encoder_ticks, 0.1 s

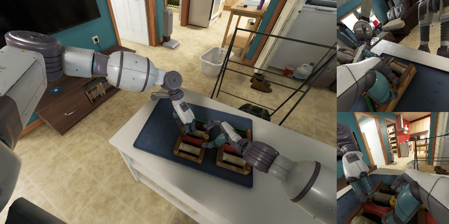R joints 63 53 -78 118 18 -29 95, 587 -13 857, -1 68 -74, 99 11 9, 82, tips 25 8 154, 33 110 155, 10 110 154. L joints 102 45 -109 99 120 -54 -80, 587 112 857, 1 0 -100, 45 89 0, 13, tips 22 -43 153, 34 -76 154, 8 -77 154. Torso joints 506. Camera 170 28 1472, 61 23 -76, 36 -93 0
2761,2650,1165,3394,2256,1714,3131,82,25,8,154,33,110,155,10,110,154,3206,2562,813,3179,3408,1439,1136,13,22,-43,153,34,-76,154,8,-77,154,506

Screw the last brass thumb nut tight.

2760,2649,1164,3391,2255,1715,3130,82,21,7,153,33,109,155,9,109,154,3203,2482,828,3098,3430,1229,882,0,21,-60,147,32,-65,151,8,-68,151,505
